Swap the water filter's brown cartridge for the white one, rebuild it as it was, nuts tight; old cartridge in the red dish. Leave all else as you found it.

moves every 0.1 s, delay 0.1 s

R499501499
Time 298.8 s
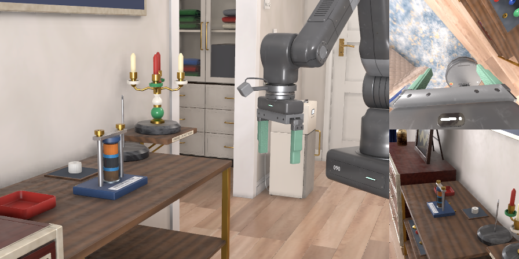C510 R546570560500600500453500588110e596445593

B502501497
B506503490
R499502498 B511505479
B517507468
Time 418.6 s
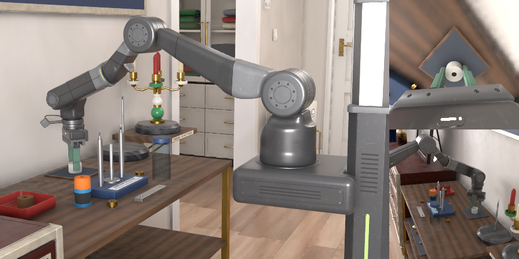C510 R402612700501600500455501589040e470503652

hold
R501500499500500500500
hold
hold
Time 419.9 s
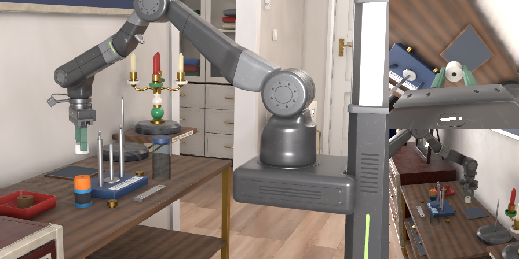C510 R411592688500600500455500589040e480479644

R529473466
R530474465
R531477464
R530479464
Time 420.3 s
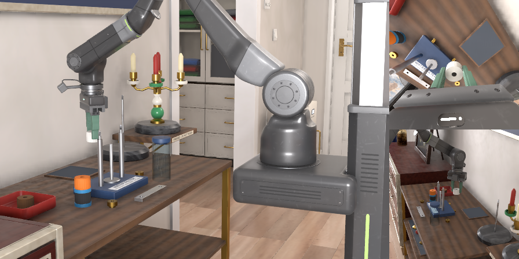C510 R422582676500600500455500589040e491463635

R529485466
R526491469
R519502478
R511510488
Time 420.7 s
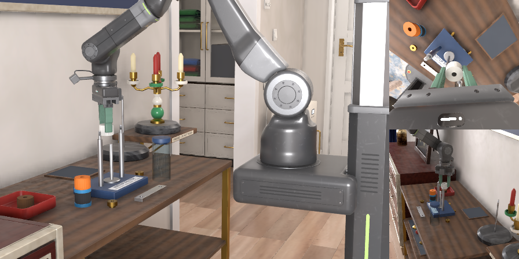C510 R435574660500600500455500589040e502452626

R505512495
R502509499
hold
hold
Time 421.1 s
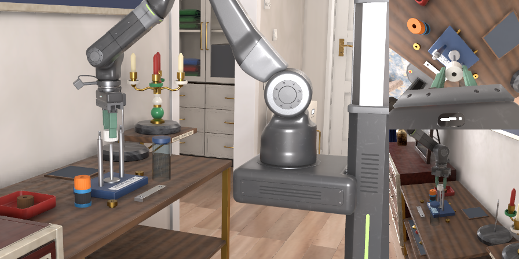C510 R438577657500600500455500589040e501452625

hold
hold
R501504499
R501508499500501501500
R501509499
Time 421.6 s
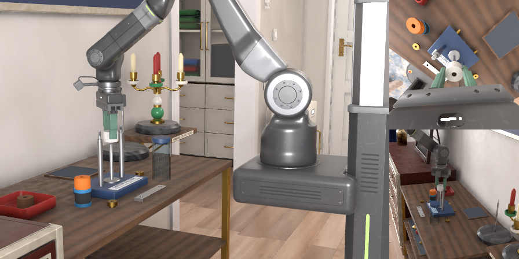C510 R438578657500600500455500589040e501452626

R501507500
R501504500
hold
hold
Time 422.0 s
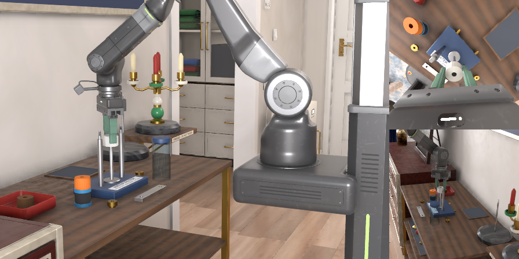C510 R438581657500600500456500590040e500453626

R501512499
R501524499
R501531500
R502533500
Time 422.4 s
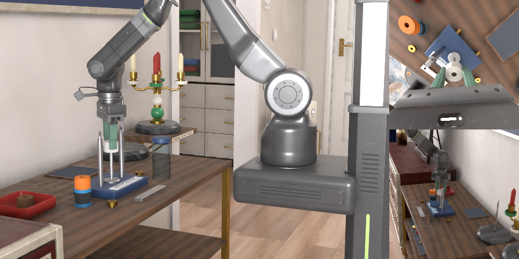C510 R438587657500600500456500590040e497456626

R502534499
R502533499
R502527499
R502520499
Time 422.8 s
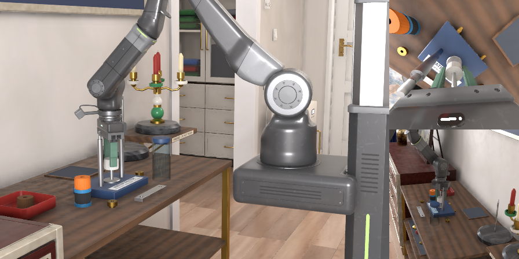C510 R438599657500600500456500590040e489463628

R502511499
R502505499
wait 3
R502501500500500500517
hold
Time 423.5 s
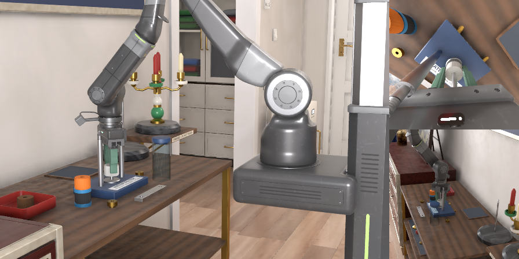C510 R438603657499600500456500590040e487465629

hold
hold
hold
R501500499
hold
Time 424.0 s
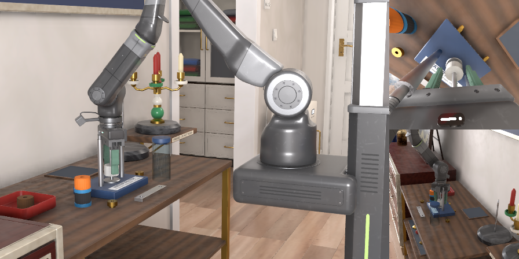C510 R438603656499600500456500590057e487465629

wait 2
R501487500
R501472500
R501460499
R501455499500500499503
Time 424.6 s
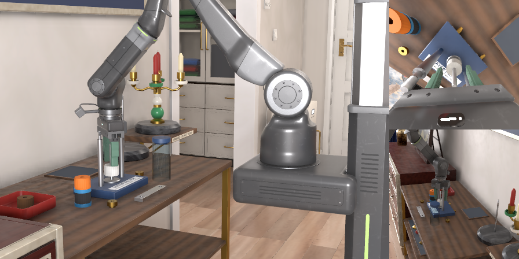C510 R438595657499600500456500590057e490462628

R499450496
R498448492500500500500
R495451483
R492459474
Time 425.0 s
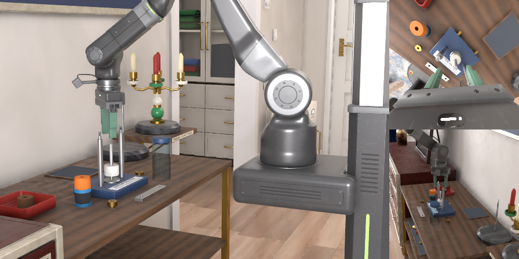C510 R437576655500600500456500590060e502451624

R487477463
R484496455
R484514453
R485526455
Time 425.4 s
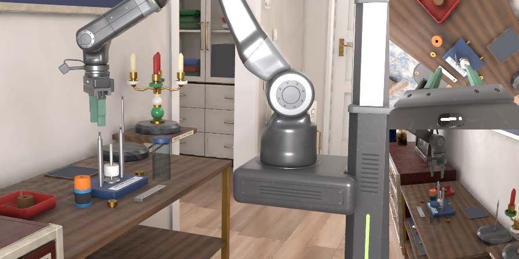C510 R431566638500600500456500590060e507448617

R486534460
R488537465
R493535475
R497529485
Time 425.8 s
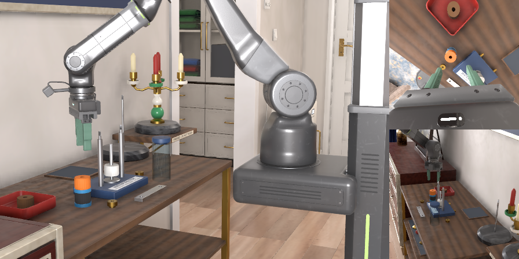C510 R425578623500600500456500590060e497455608

R500520494
R501511499
hold
R501501500
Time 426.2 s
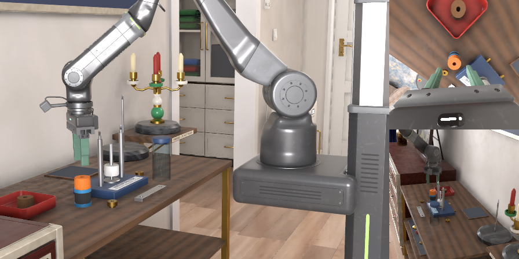C510 R424588619500600500456500590060e491459606

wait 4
R502500501
hold
R502500501
hold
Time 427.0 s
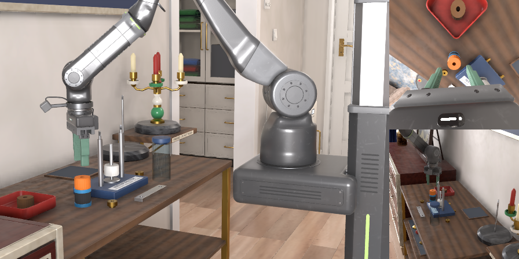C510 R424588619500600500456500590060e491460606

hold
hold
R502514500
R502528500
R501539500
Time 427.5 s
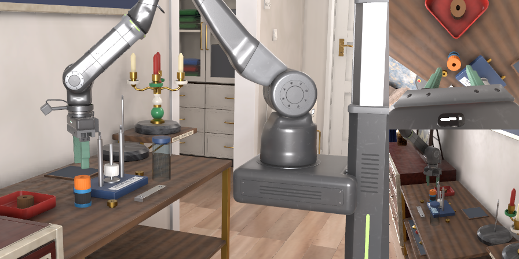C510 R424589619500600500456500590060e490460606

R501542500
R502543500
R502540500
R501530500
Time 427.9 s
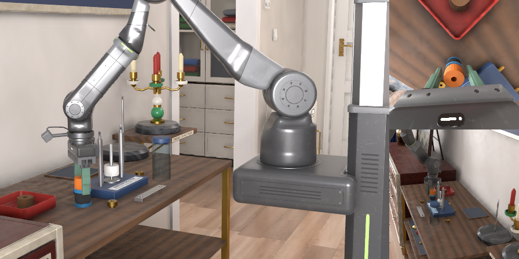C510 R424607619500600500456500590060e480471605

R501519500
R501508500
hold
hold
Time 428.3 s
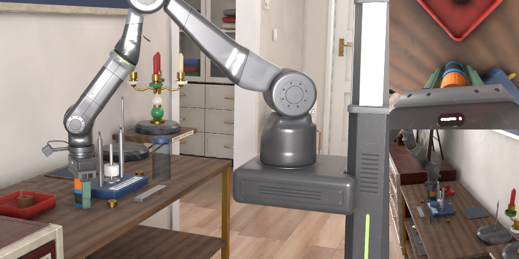C510 R424616619500600500456500590060e476477605

R502500500500499500460
R502500500500499500460
R501500500500500500460
R501500500
R501500500500500500460
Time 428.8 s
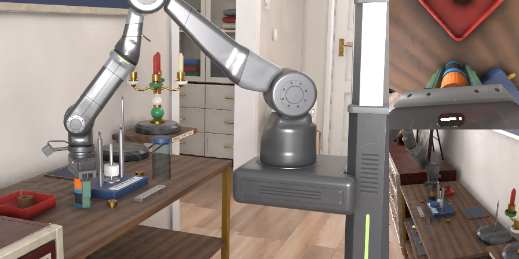C510 R424616619500600500455500589044e476477605

R502500500500500500490
R502500500500500501490
R501500500500500501490
R501500500500500500500
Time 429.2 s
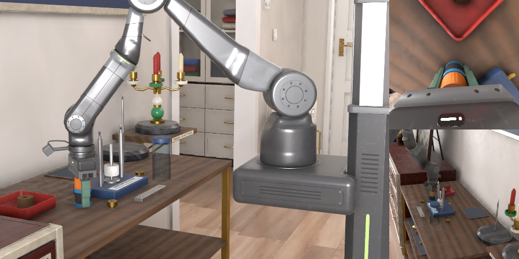C510 R425616619500600500455500589044e476477605

hold
hold
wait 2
R501490500
R501478500
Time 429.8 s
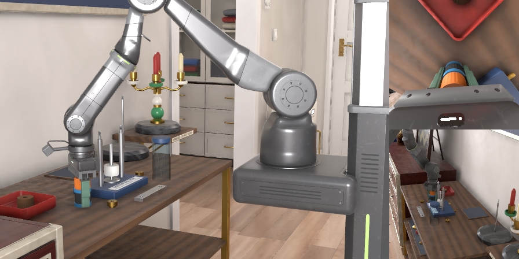C510 R424616619500600500455500589044e476477605

R502465501
R503457503
R504452505
R504450507
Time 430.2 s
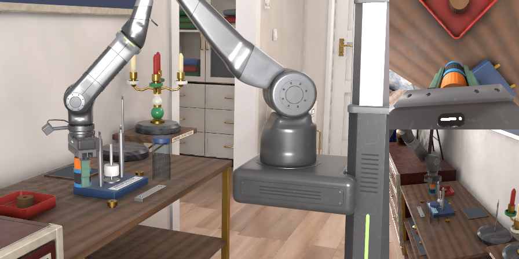C510 R425600620500600500455500589044e483468606

R505450510
R506451514
R508452518
R509455522
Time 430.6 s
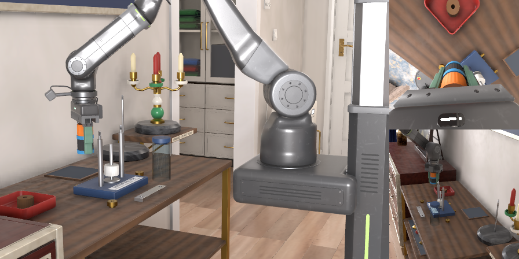C510 R427578625500600500455500589044e496456609

R512460529
R514467534
R516478538
R517491540
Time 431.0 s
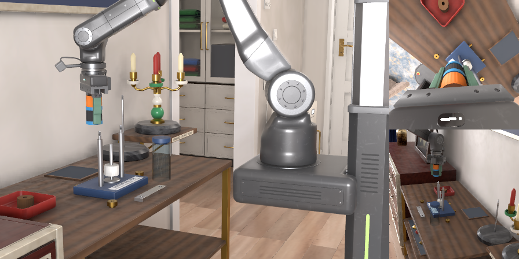C510 R431562638500600500455500589044e507447615

R516507539
R514520534
R511530525
R508534516
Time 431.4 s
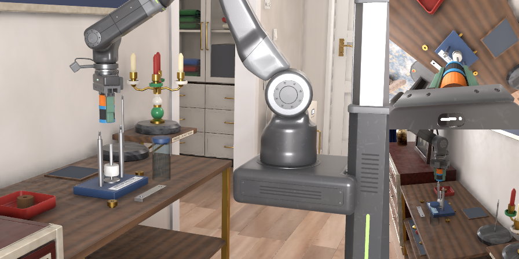C510 R437567654500600500455500590044e508447622

R504531507
R502523502
R502515500
R502509500
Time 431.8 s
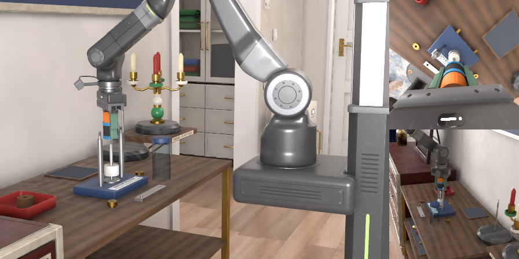C510 R438578657500600500455500589044e502452626

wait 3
R501500499
hold
R500501499
hold
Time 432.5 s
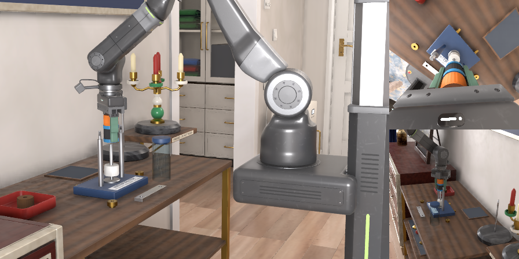C510 R438580657500600500455500590044e500453626

R501500499
hold
hold
R501504500
R501509500
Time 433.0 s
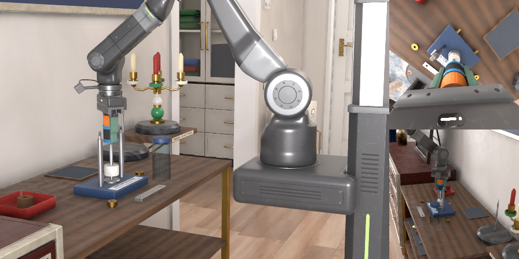C510 R438580657500600500455500589044e500453626

R501511500
R502510499
R502509499
R501507499
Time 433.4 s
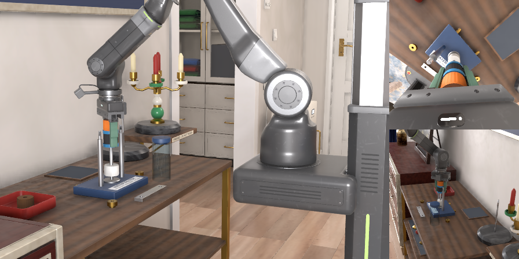C510 R438584657500600500455500590044e498455626

R501504500
hold
hold
R502510499
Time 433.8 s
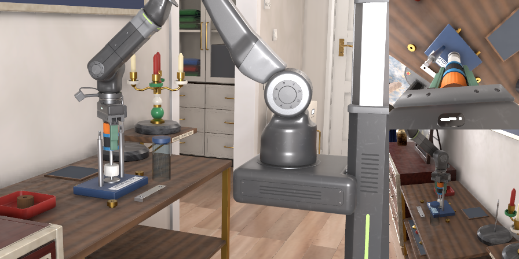C510 R438586657500600500455500589044e497456627

R502518499
R501523499
R501524499
R502524499
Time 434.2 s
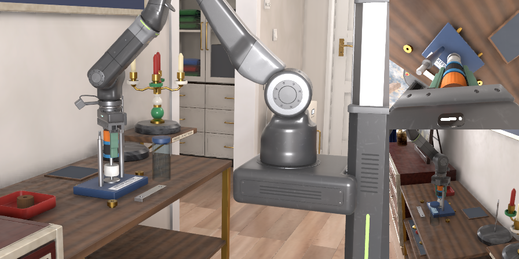C510 R438592657500600500455500590044e494459627

R502522500
R502519500
R502515499
hold
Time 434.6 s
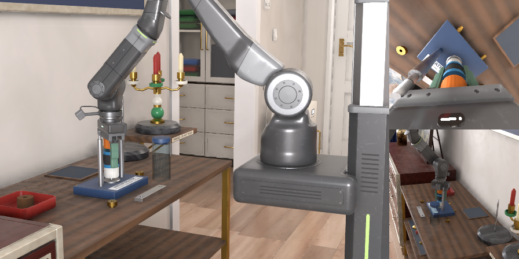C510 R438599657500600500455500589044e489463628

R502507499
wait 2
R502503499
R502501499500501500512
hold
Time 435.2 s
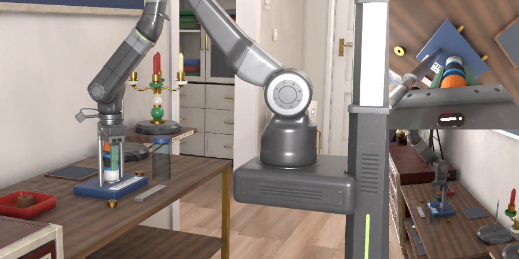C510 R438601657500600500455500589044e488464629

R502501499500500500500
hold
hold
R501505500
